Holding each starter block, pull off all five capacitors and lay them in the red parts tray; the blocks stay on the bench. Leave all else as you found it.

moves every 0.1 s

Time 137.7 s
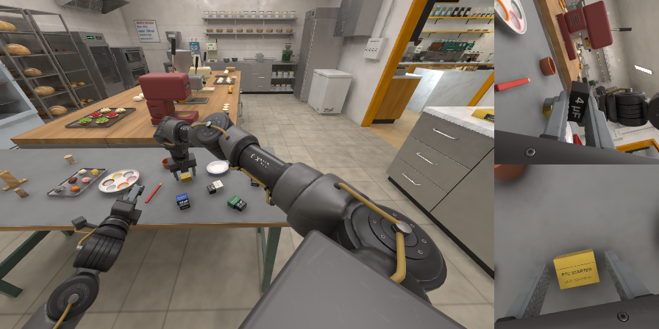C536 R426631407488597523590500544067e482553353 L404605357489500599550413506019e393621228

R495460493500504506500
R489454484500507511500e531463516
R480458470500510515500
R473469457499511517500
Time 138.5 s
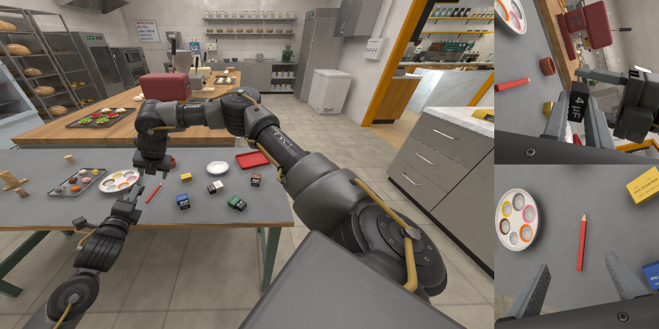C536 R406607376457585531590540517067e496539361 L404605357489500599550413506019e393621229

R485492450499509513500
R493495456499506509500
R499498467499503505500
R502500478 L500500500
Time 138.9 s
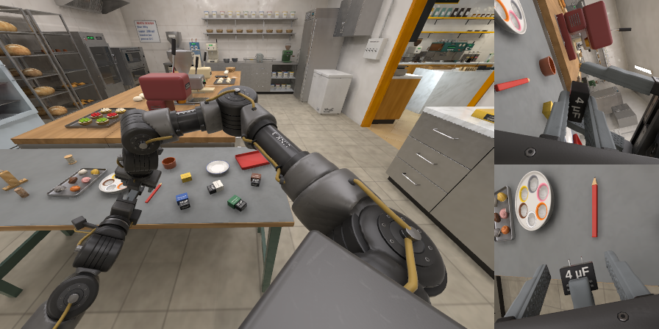C536 R404605360450579534586550510067e494537359 L404604357489500599550413506019e393621229

R501501489
R500500497500500500460
R500500500500500500460
R501500500500500500460
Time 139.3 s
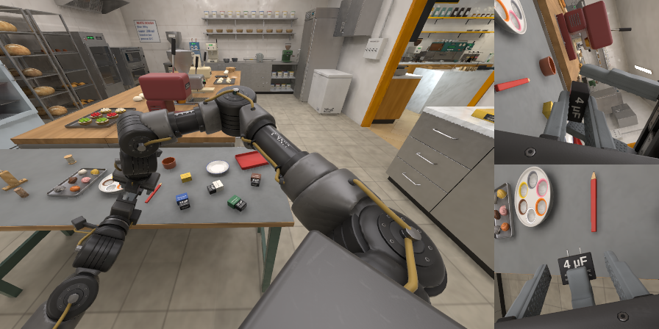C536 R404605358449579534586550510059e493537359 L404604357488500599550413506019e393621229

R501500500500500500460
R500500500500500500460
R500500500500500499462
hold
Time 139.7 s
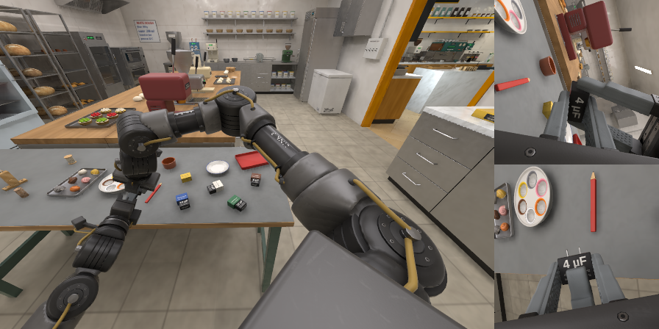C536 R404605358450579534586550510037e493537359 L404604357488500599549413506019e393621229

hold
L500500500500500501527
hold
L500500499
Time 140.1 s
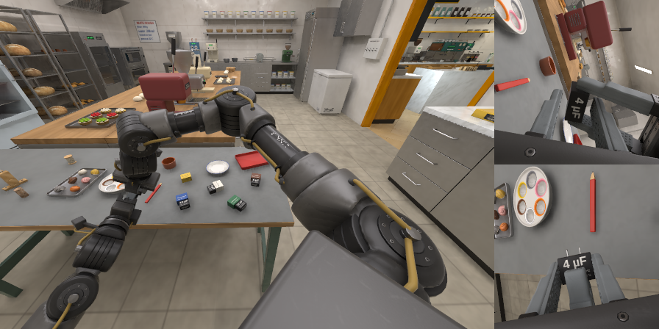C536 R404605358450580534586550510037e493537358 L404604357489500599550413506043e393621229

hold
R500500502
R499500513
R499500526
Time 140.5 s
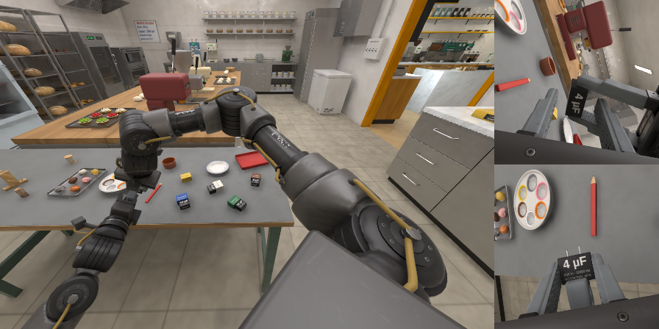C536 R404605362450580534586550510037e493538359 L404604357488500599550414506046e393621229

R507501542501498498500
R519502551501497496500
R535503550501497495500e534500517
R547505545502497494500e541497517 L501499501
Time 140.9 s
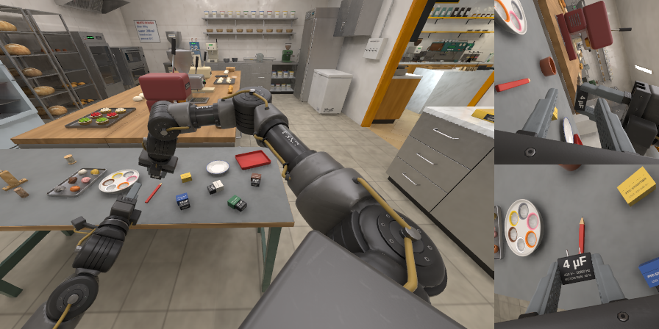C536 R414607381454582534589544514037e503539364 L404605357488500599550414506046e393621228

R552505541502497494500 L500499507
R554505540502497493500 L499500515
R553506540501497493500 L498500519
R553506541501497493500 L498500517
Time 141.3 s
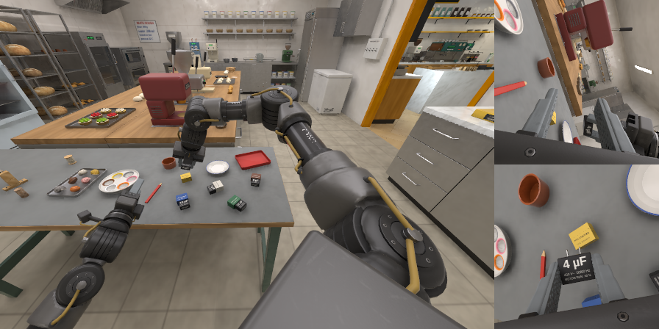C536 R437609399461586533592535519037e522539370 L403605363488500599550414506046e395620233

R552505541502497493500e536500506 L499500510
R552504540502497493500e534497503
R553504539502497493500
R554505540502497493500
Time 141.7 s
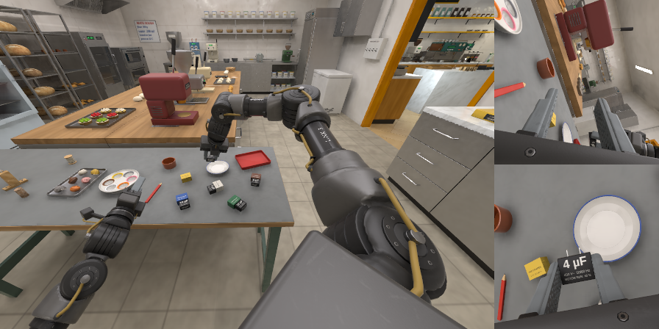C536 R460611416468588534594525525037e537539372 L403605365488500599550414506046e395619235

R553506541502497493500
R552506541502497493500
R553505540502497493500
R553504540502497493500
